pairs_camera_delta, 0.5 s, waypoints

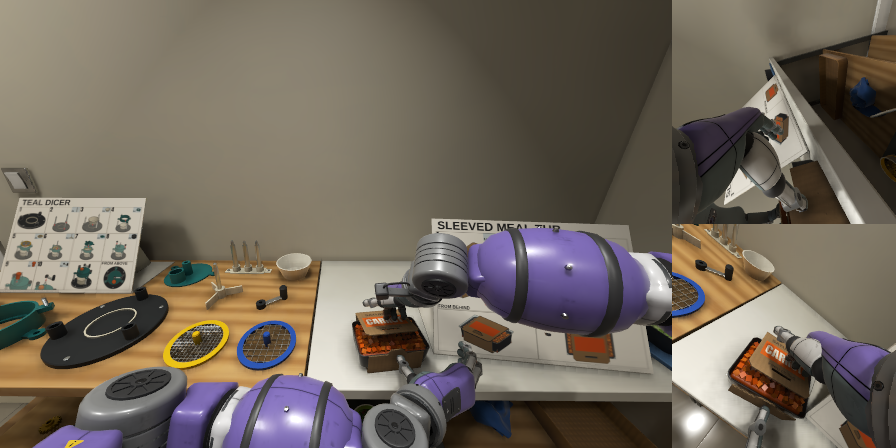R 122 221 458, 1 97 25, -9 -24 97, 0, tips 65 96 80, 17 103 125, 5 84 111, -13 78 106. L 179 259 424, 8 0 100, -100 5 8, 96, tips 16 7 123, 21 -106 124, 4 -106 125, -13 -107 122. Base. Camera 1318, 0 -94 -34

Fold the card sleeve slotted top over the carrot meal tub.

R: position x=+0 y=+1 z=+1 rotation rx=-0.2 ry=+0.1 rz=+0.0 thumb thumb_x=+0 thumb_y=+0 thumb_z=+0 index index_x=+10 index_y=+8 index_z=-3 middle middle_x=+1 middle_y=+1 middle_z=+1 ring ring_x=+0 ring_y=+1 ring_z=+0 | L: position x=+0 y=+0 z=-1 rotation rx=-0.1 ry=+0.1 rz=+0.3 thumb thumb_x=+0 thumb_y=+0 thumb_z=+0 index index_x=+0 index_y=+0 index_z=+0 middle middle_x=+0 middle_y=+0 middle_z=+0 | base forward=+0 left=+0 turn_left=+0.0
